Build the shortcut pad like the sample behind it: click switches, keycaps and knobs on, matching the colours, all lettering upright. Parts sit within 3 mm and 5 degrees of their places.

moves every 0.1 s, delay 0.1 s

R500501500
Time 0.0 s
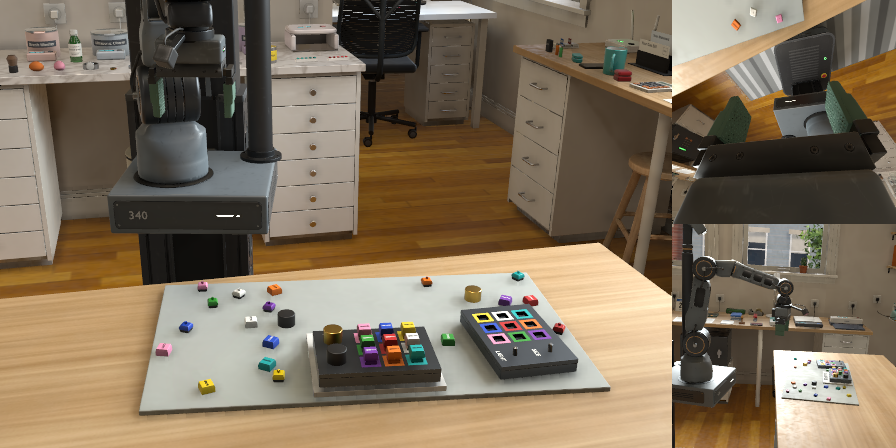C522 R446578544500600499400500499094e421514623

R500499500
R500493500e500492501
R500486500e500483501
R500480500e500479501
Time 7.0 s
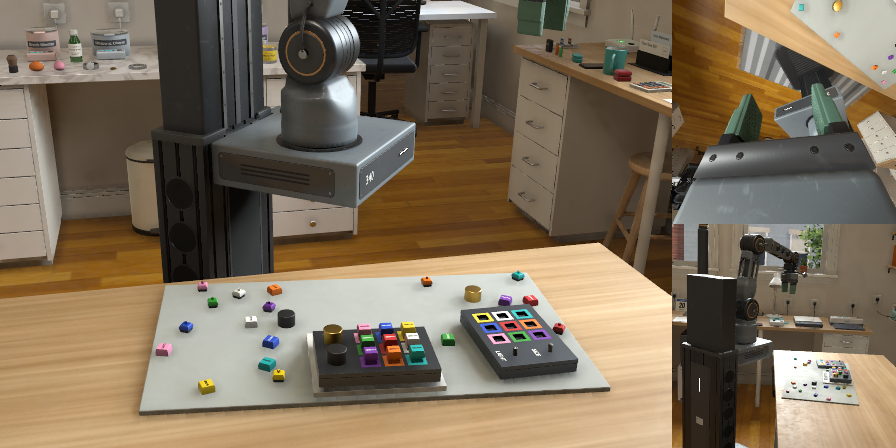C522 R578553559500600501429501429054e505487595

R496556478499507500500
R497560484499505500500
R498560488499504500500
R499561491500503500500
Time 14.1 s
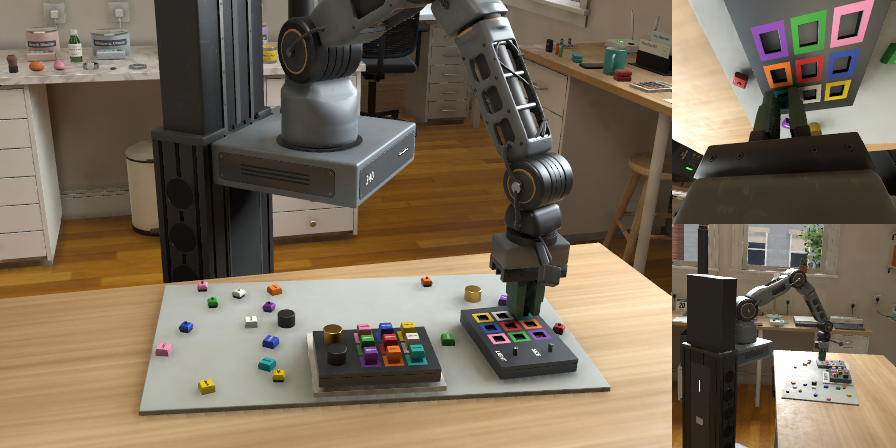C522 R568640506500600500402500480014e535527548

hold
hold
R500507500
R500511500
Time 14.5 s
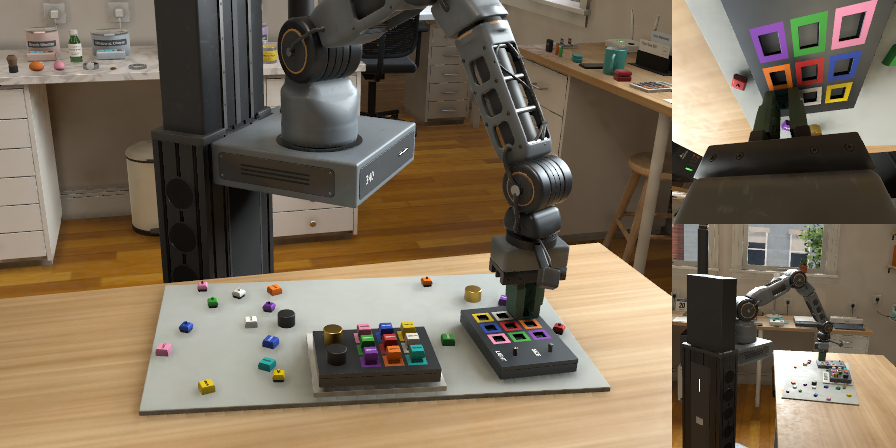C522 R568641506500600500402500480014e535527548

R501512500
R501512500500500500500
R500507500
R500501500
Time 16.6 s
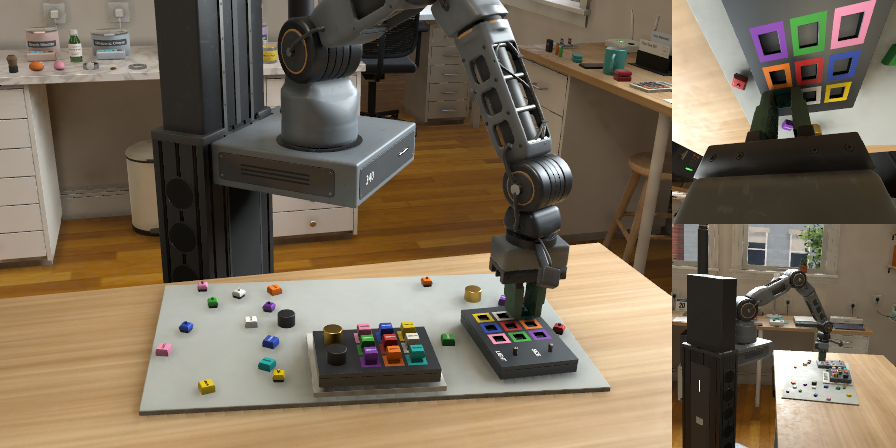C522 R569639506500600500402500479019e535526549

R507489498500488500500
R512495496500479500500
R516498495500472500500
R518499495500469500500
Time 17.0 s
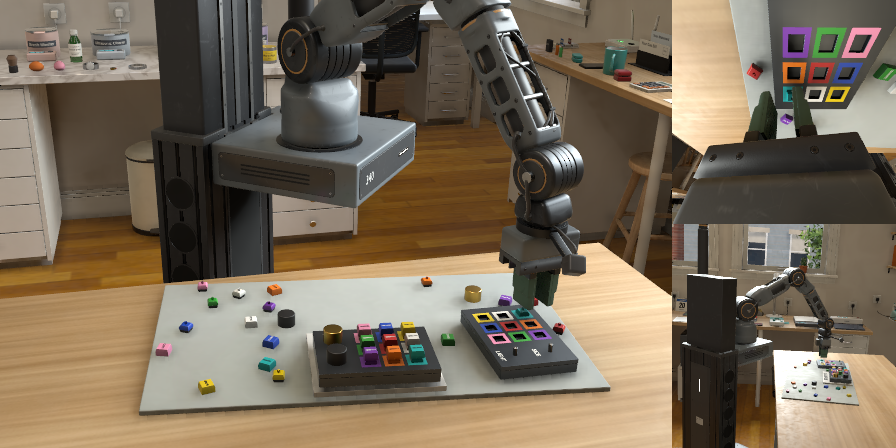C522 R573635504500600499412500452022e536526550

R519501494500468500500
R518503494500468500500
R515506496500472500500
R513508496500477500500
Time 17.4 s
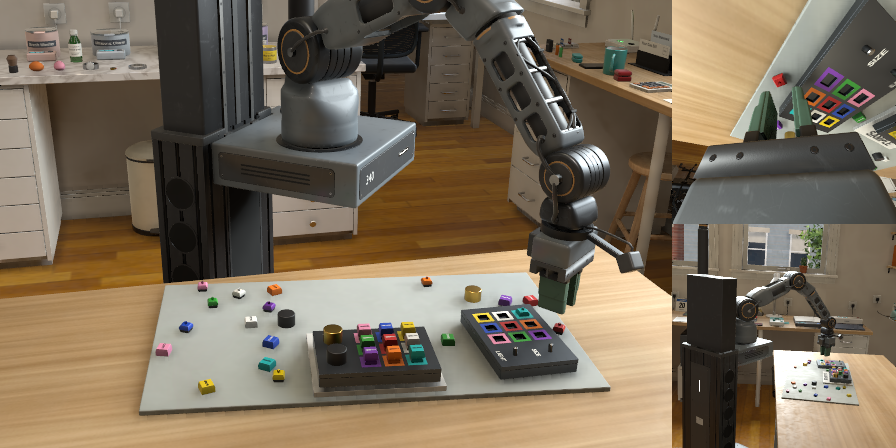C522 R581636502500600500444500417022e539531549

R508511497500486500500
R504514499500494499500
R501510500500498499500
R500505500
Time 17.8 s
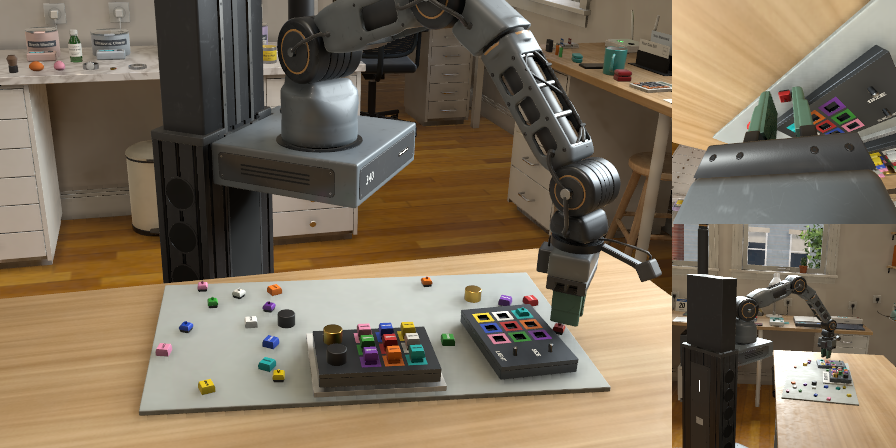C522 R583640501501600500456500410022e541535548

R500502500
R500502500
hold
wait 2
R500506500
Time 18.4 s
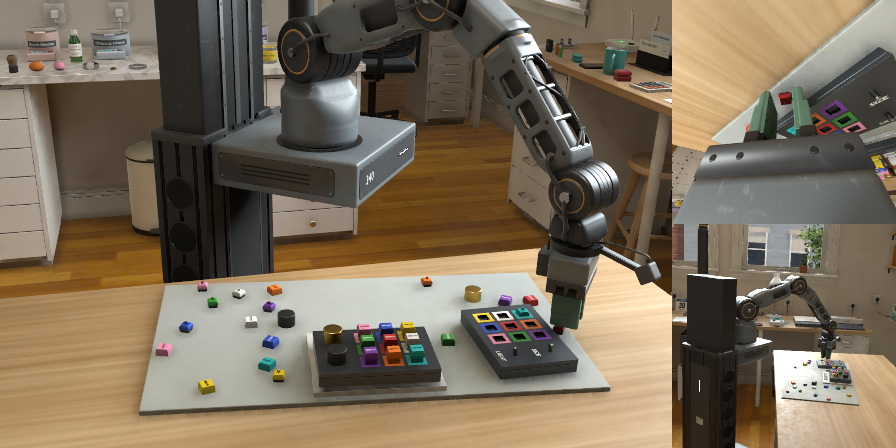C522 R583641501501600500456500410022e541535548

R500510500500501500500
R500511500
R500508500
hold
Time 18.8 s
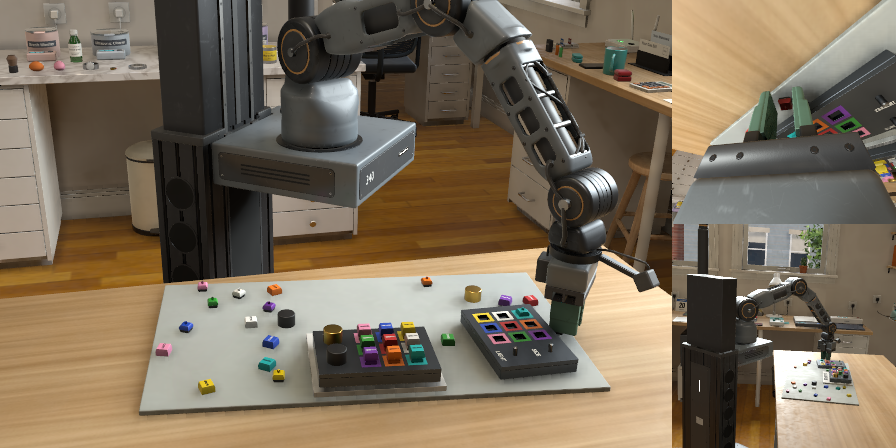C522 R583644501501600500455500411022e542538547

R500502500
R500501500500500500478
hold
hold
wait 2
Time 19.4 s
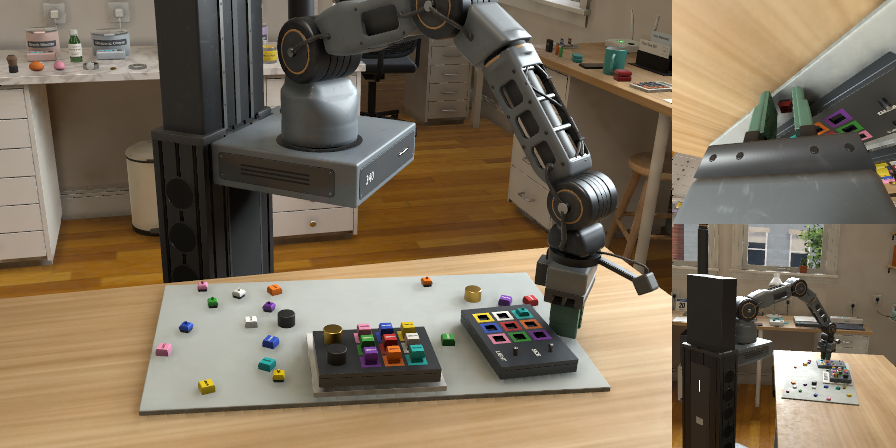C522 R583645501501600500455500411015e542538547

hold
hold
hold
R500494500
R500485500
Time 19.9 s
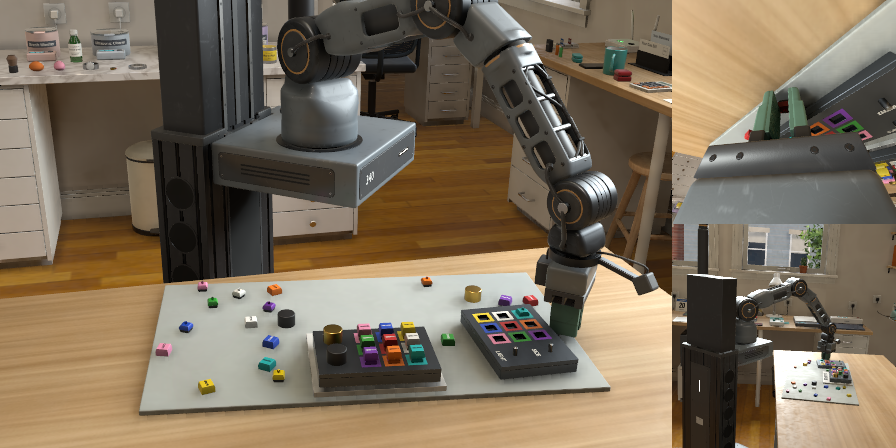C522 R583644501501600500455500411014e542537547

R500474500
R498469499500498501500
R488477497500488501500
R477491495500477500500
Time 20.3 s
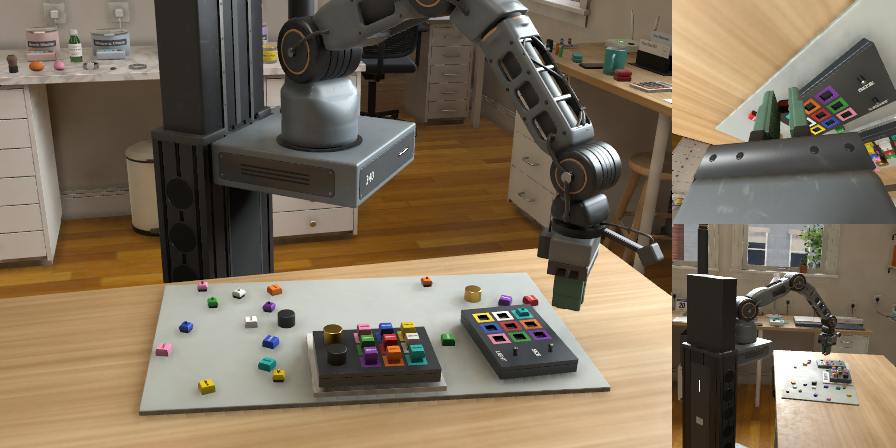C522 R581632501500600499462499407014e538529550

R472499494500472500500
R472502493500471500500
R475504494500474500500
R479506495500479500500
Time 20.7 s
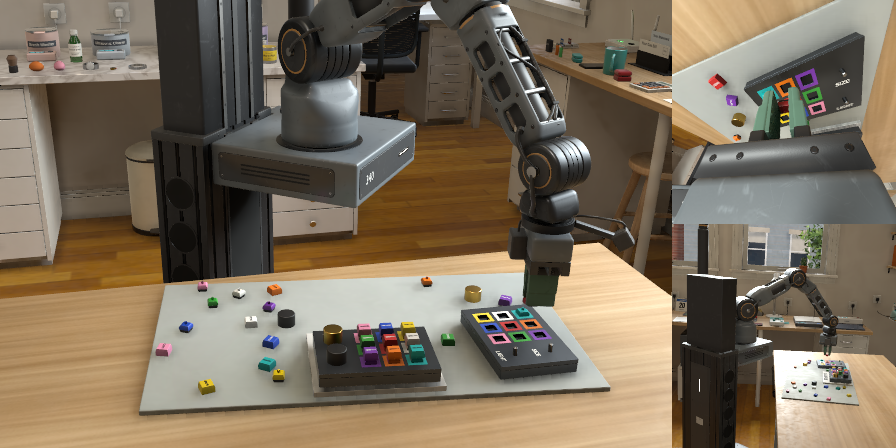C522 R569632498501600499503499400014e533525548

R485509497500485501500
R491510498500490500500
R496508499
R499505500500499500500
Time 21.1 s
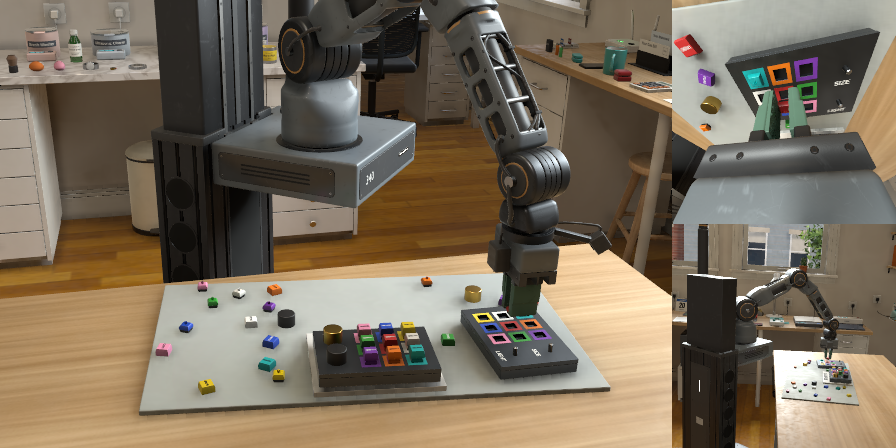C522 R564635497501600500520500402014e531526546

hold
hold
hold
R500506500
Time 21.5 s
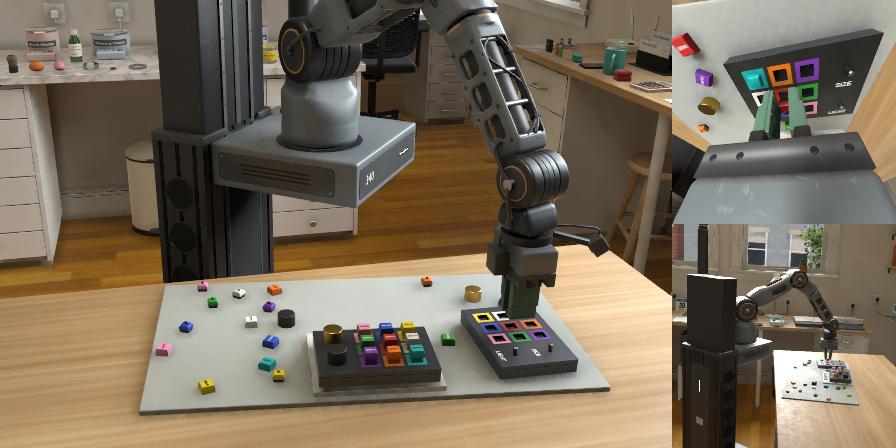C522 R564636497500600500520499402014e531526546

R500511500
R500511500
R501509500
R501506500
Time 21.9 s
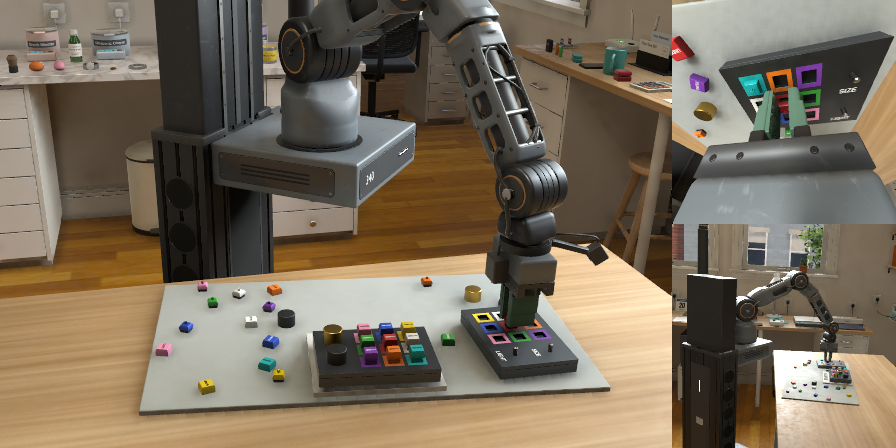C522 R564640497500600500520500402014e532529545

R500504500
hold
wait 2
R500507500
R500511500
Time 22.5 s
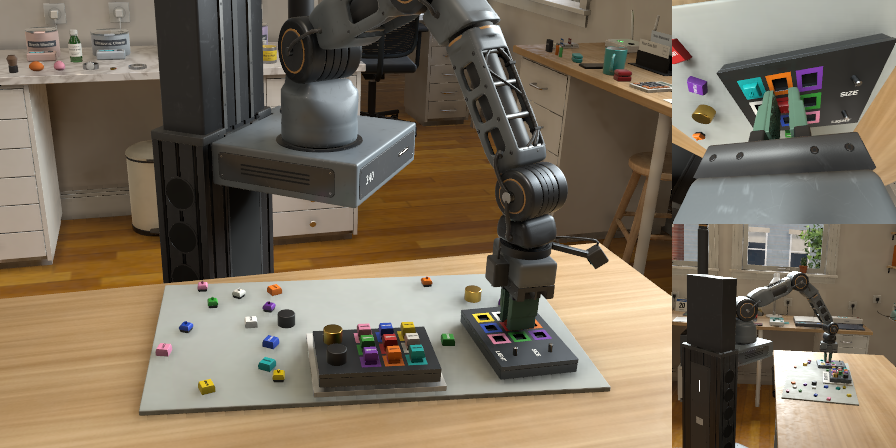C522 R564640497501600499520499402014e532529544

R500512500
hold
R500507500
R500501500
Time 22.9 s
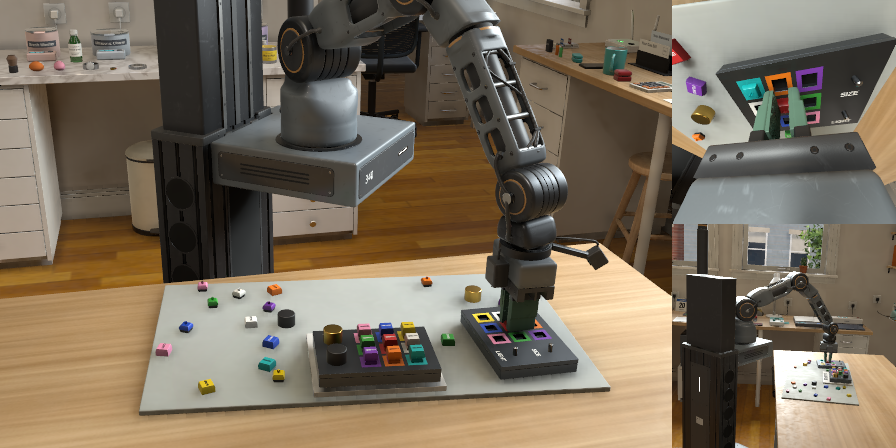C522 R564640497500600499520499402014e532530544

R500499500
hold
hold
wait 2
R500499500500500500510
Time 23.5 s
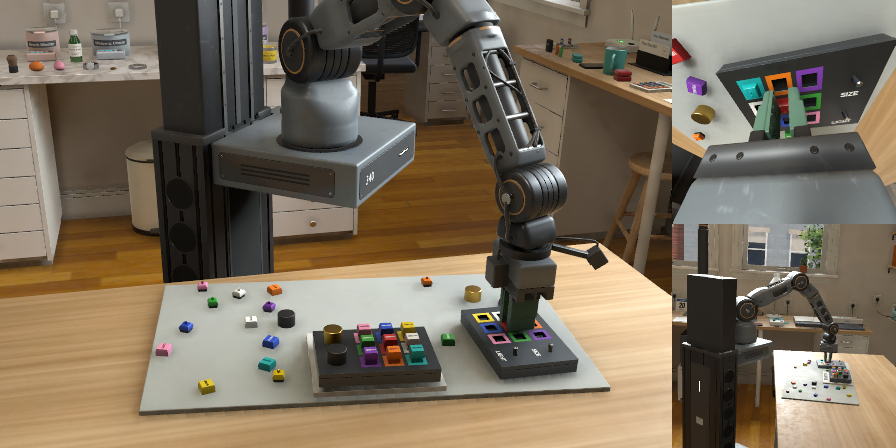C522 R564640497501600500520500402014e532529544

R500499500500500500505
hold
hold
hold
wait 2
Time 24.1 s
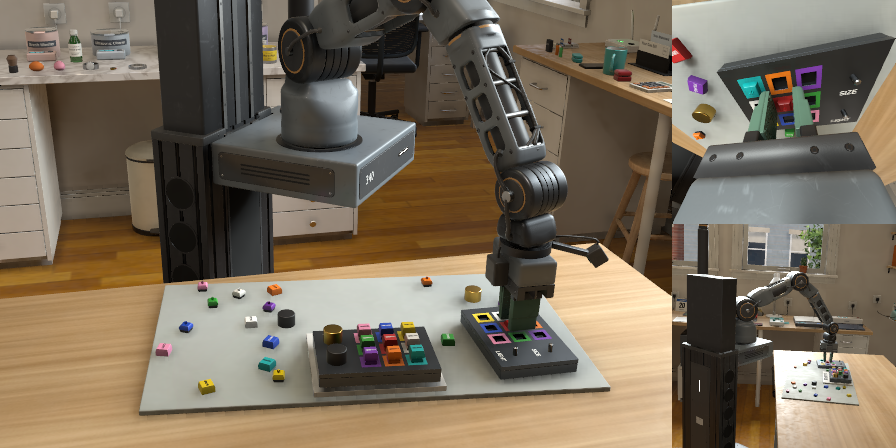C522 R564640497501600500520499402019e532529545

hold
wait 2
R500493501
R497485505500500500508
R488485519
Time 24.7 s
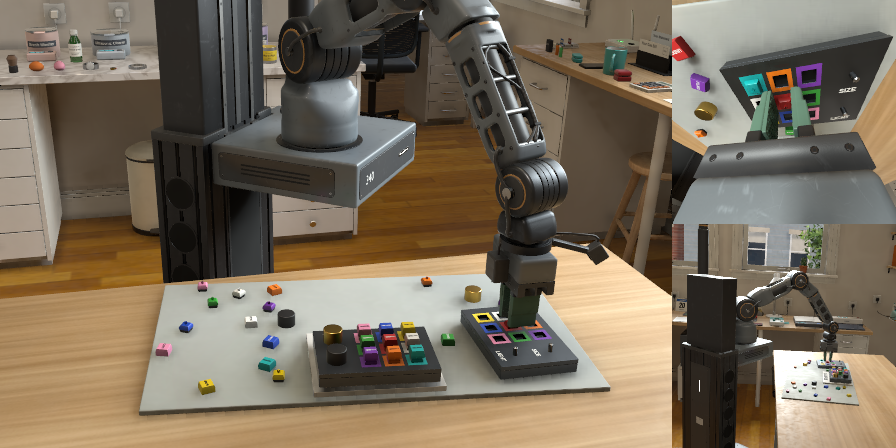C522 R564636498501600500520499402019e531526546

R478492534
R471497544500501500500
R467499548
R466502550
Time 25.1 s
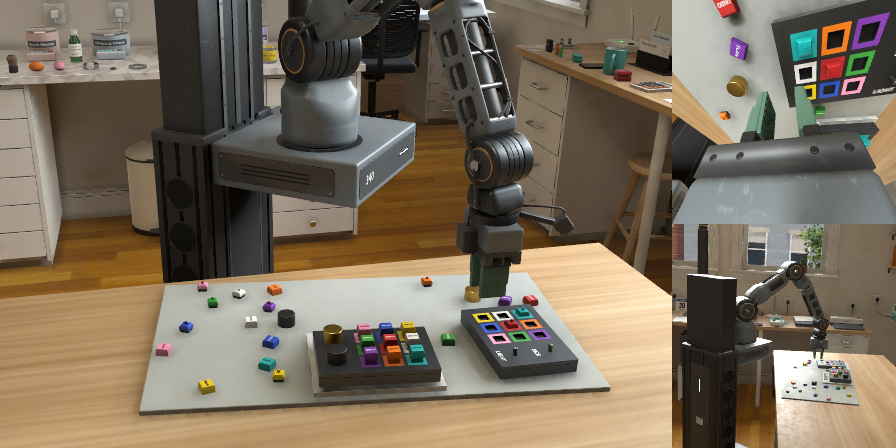C522 R552634516501600499519499402027e526513553

R467505550
R471508544
R476512536
R485514523500501501500
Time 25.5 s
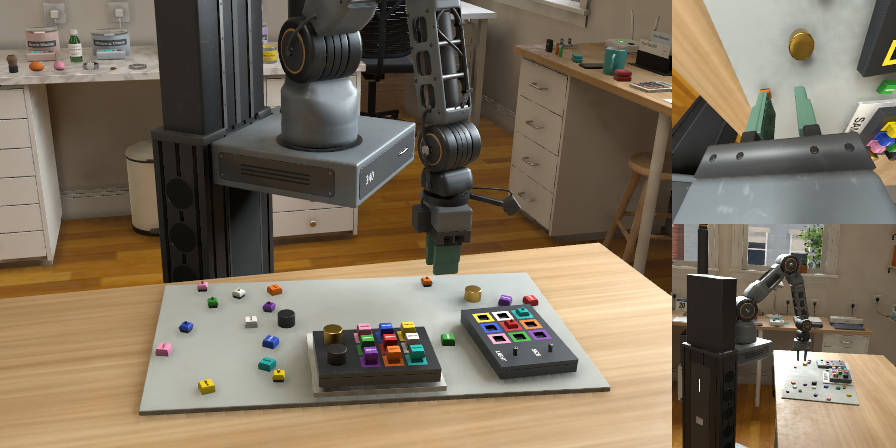C522 R540637536501600499519499402027e524508558

R492514512
R496511505
R498507502
R500503500
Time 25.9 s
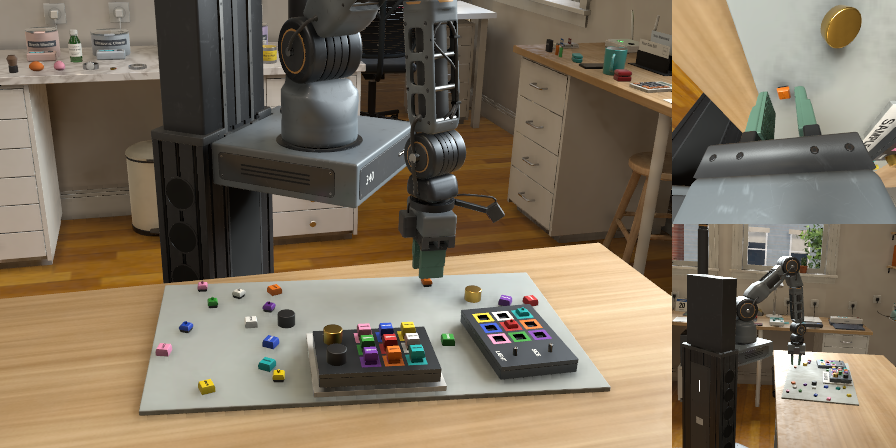C522 R537641539500600499518499402027e525510556

hold
hold
R500506500
R500511500
R500511500
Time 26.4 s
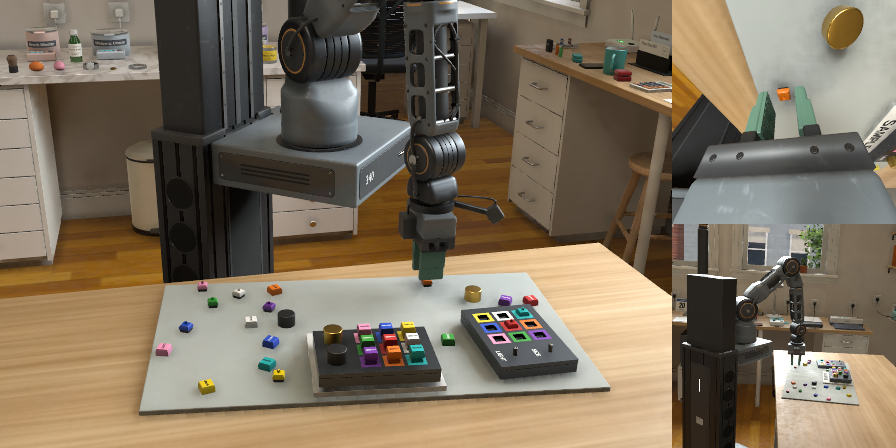C522 R537643539500600499518499402027e526512555

R500508499
hold
R500502500
R500501500500500500473
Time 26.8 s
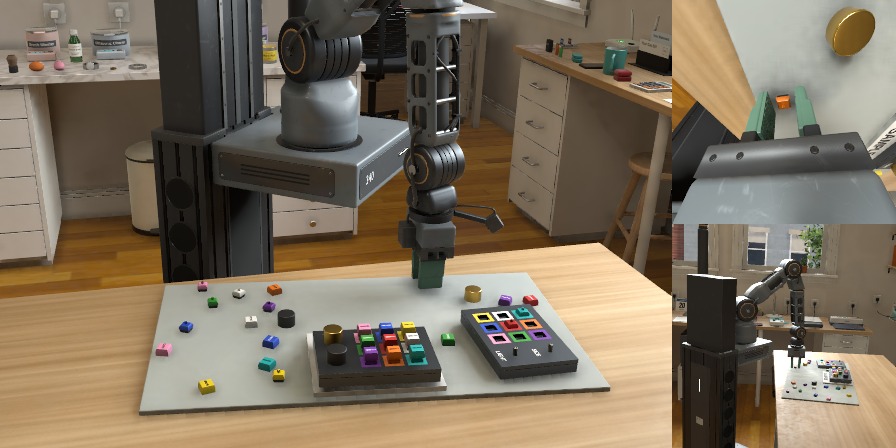C522 R537645539500600499518499402027e527514553

hold
hold
hold
hold
hold
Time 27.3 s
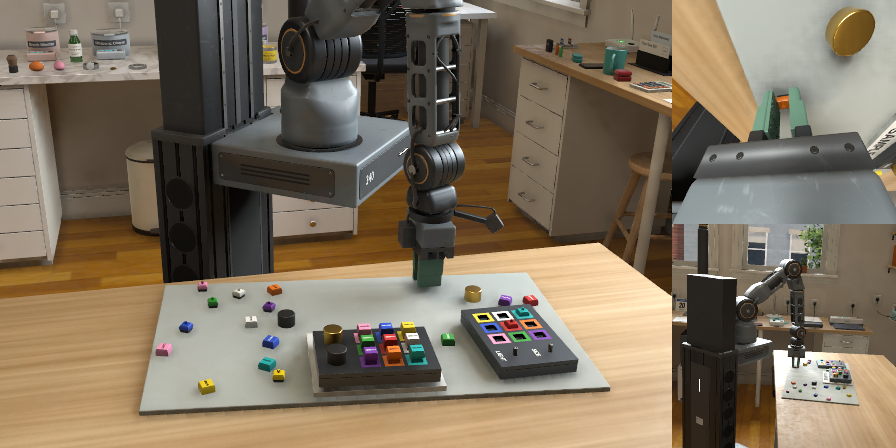C522 R537645539500600499518499402015e527514553

hold
hold
R501493499
R503485497
R509479490
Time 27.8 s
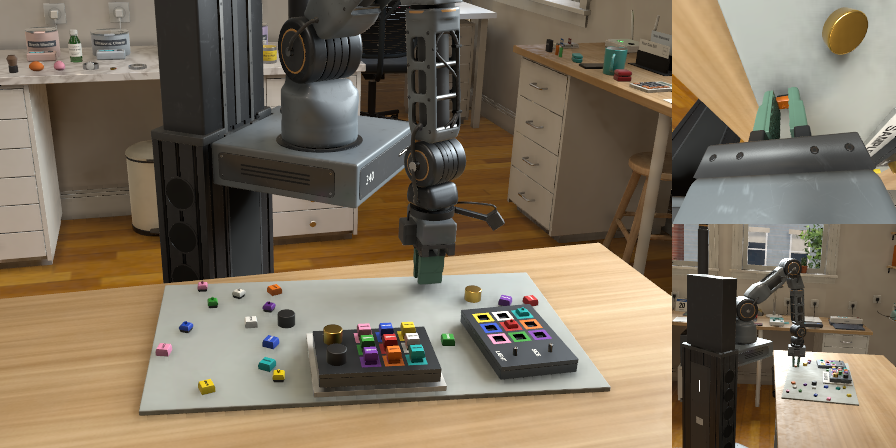C522 R538641538500600499518499402014e526511556

R516477480
R524482470
R530488464
R532495461500499500500
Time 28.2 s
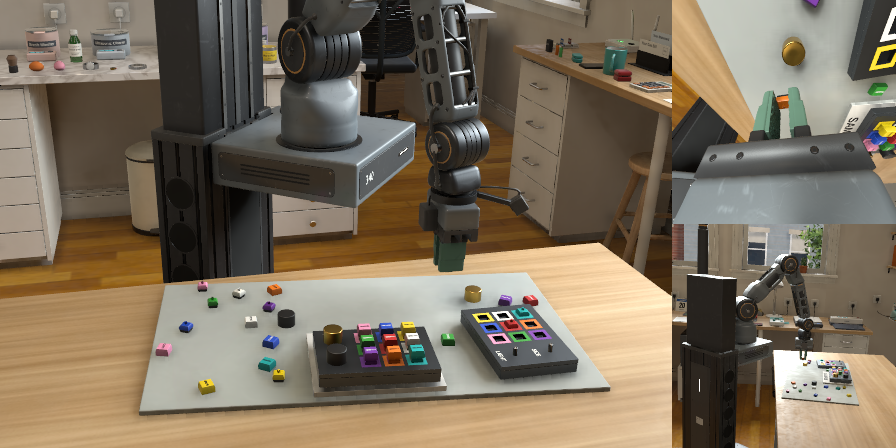C522 R548633526500600499518499402014e525509557

R533499460500499499500
R533501460
R532502461
R528505466500499500500
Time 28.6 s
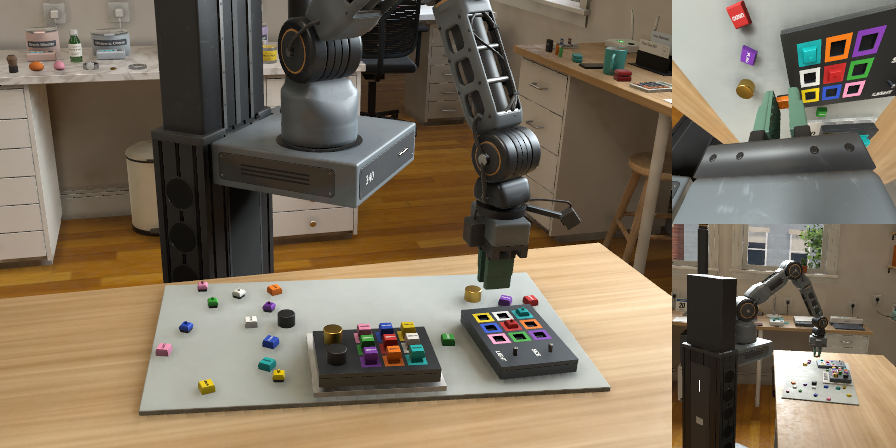C522 R562632508500600500519500402014e530518551

R523506472
R517507479
R510508487
R505507494
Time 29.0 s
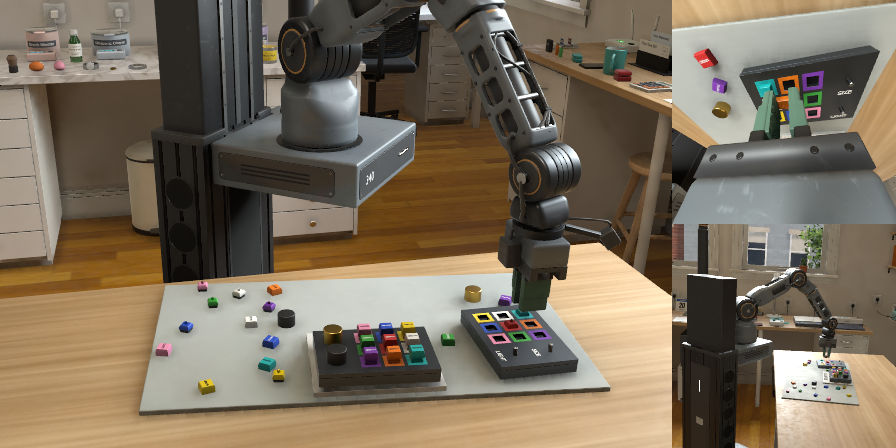C522 R569635499500600500520500402014e534527547

R502504498
R500502500
hold
R500501500
hold
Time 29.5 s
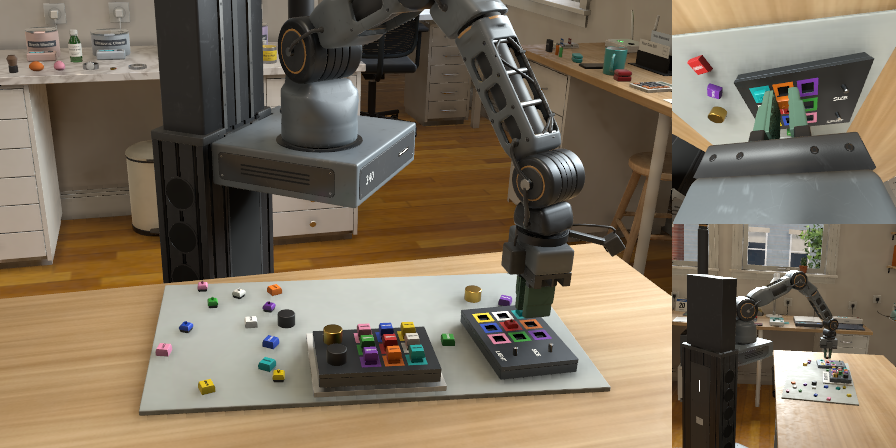C522 R570636498500600500520500402014e534528547

hold
R500506500
R500511500
R500511500
R500509500
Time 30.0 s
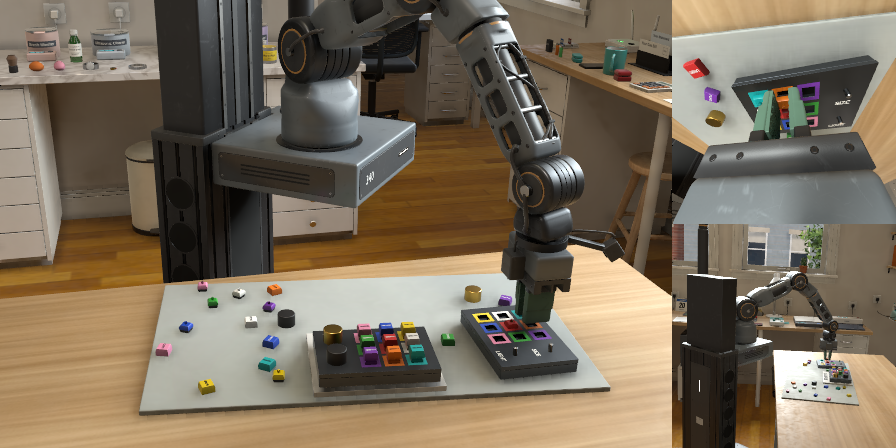C522 R570639498500600500520500402014e534530546

R500507500
R500504500
R500503500
hold
hold
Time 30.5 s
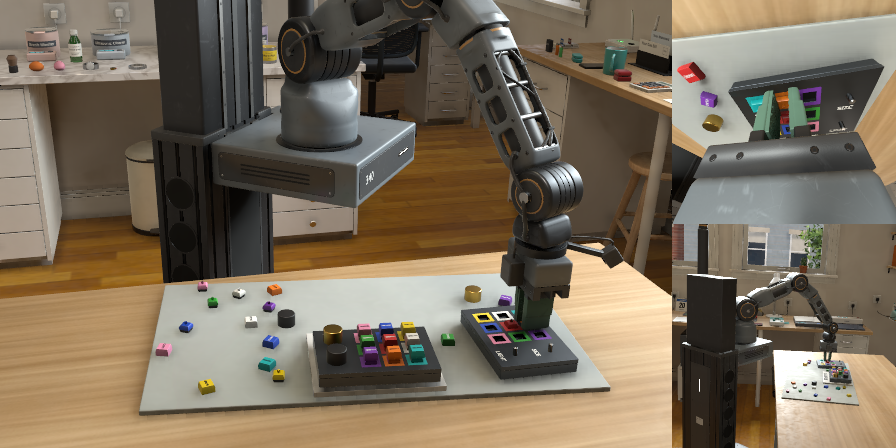C522 R570640498500600500520500402014e535531545

R500507500
R500511500
R500512500
R500512500500500500500
R500507500
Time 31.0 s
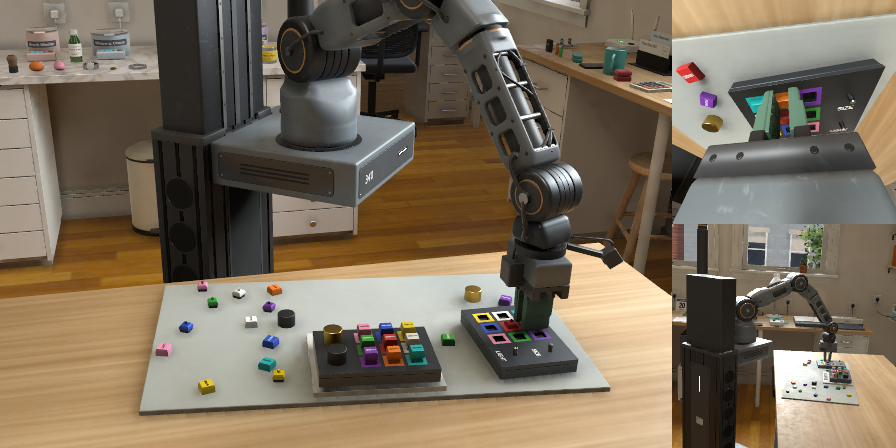C522 R570641498500600499520499402014e535531545

R500501500
R500500500
R500499500
hold
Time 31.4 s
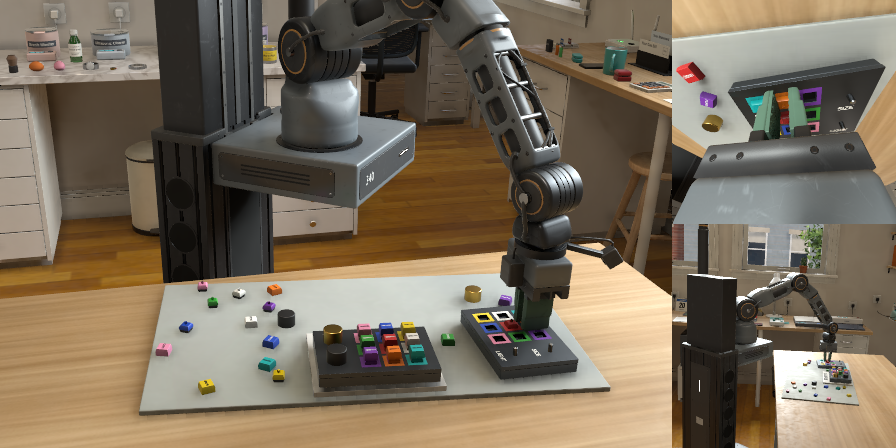C522 R570641498500600500520499402014e535531545

hold
hold
R500499500500500500510
R500499500500500500505
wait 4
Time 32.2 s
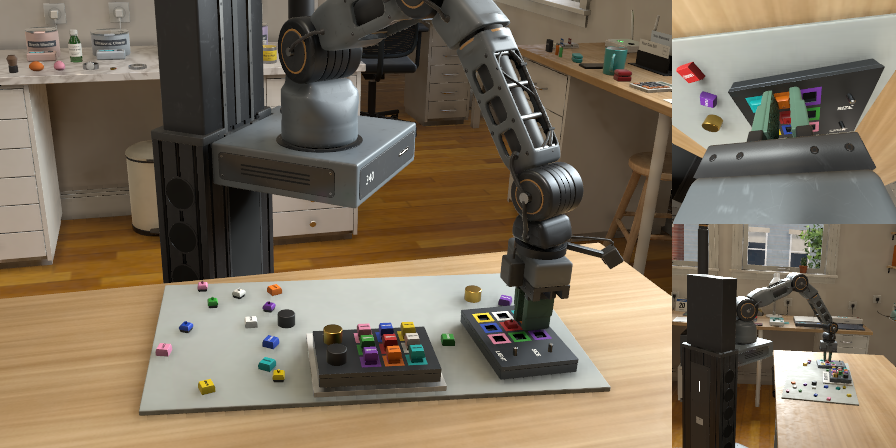C522 R570640498500600499520499402019e535530546

hold
hold
R499493500
R495485501500500500508
R478486504
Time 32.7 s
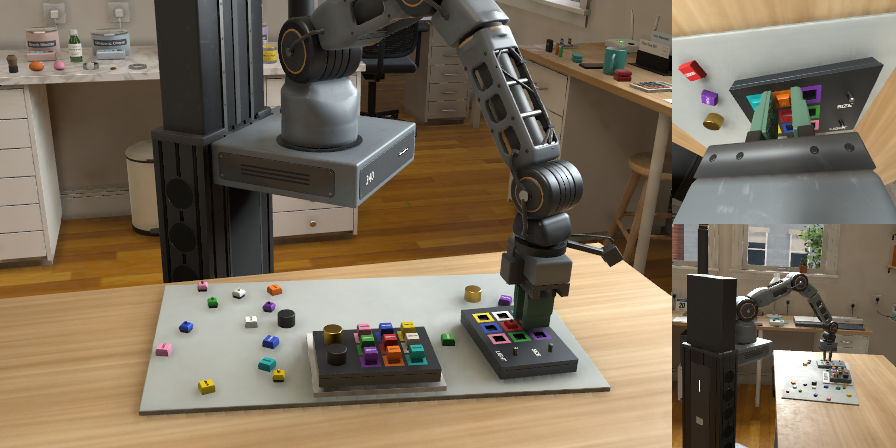C522 R569637498500600499520499402019e534528546

R460492507
R447496508
R442499509
R440500510
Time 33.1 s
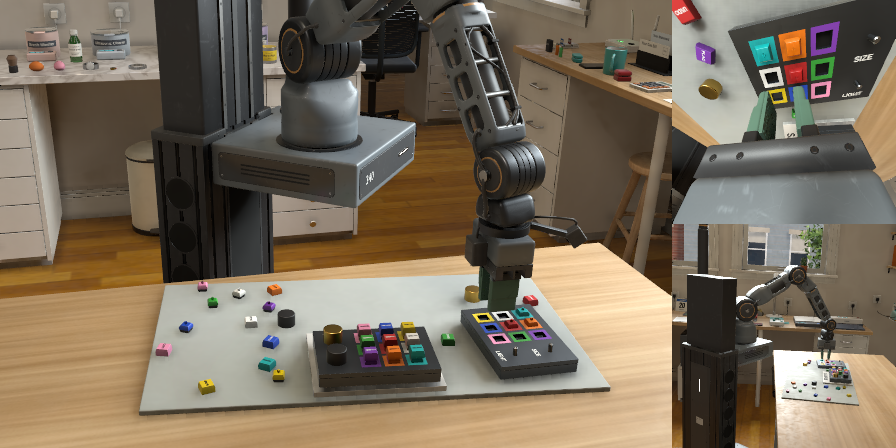C522 R551634502501600499520499402027e523518547

R439501511
R439501511
R440501510
R439502510
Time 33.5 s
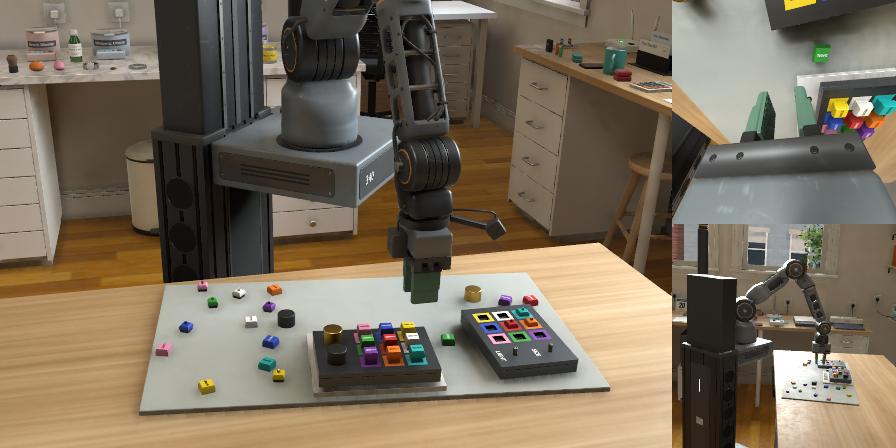C522 R524634507501600499520499402027e509511547

R439502510
R440501510
R439501510
R438502510
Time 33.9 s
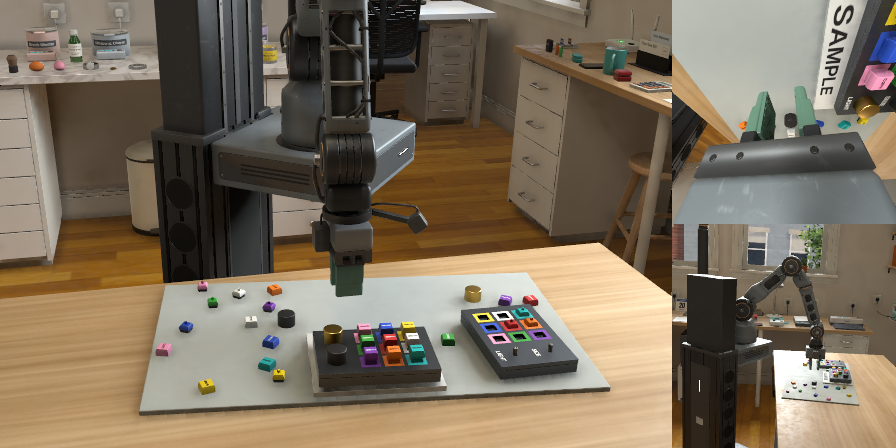C522 R497634511501600499520499402027e493508547

R439502509
R439503510
R441505510500499501500
R447509508
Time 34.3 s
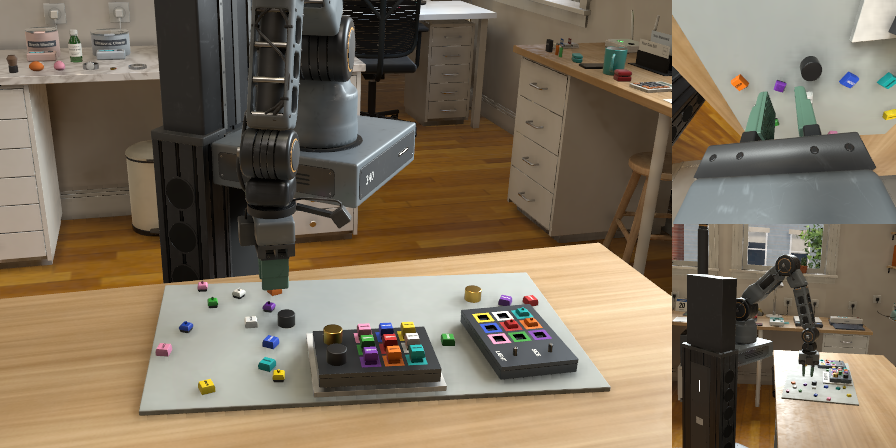C522 R470634517500600499520499402027e477508549

R457512506
R471514504
R483514501
R493511500
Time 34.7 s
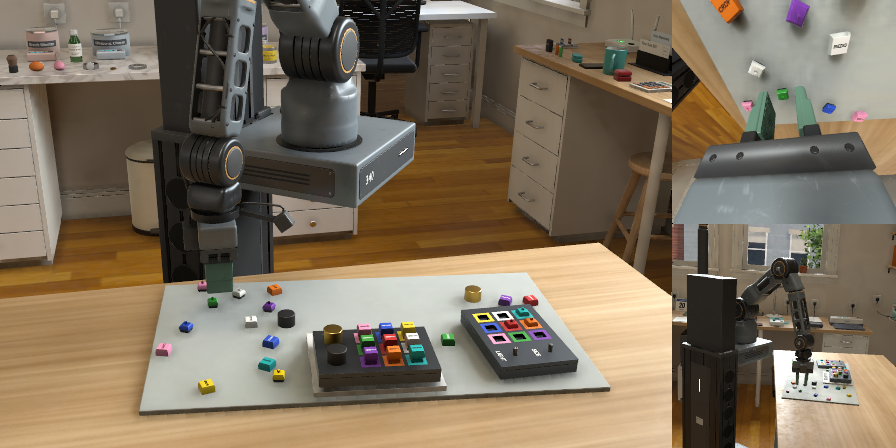C522 R454639519500600499521499402027e467513549

R498506500
hold
hold
hold
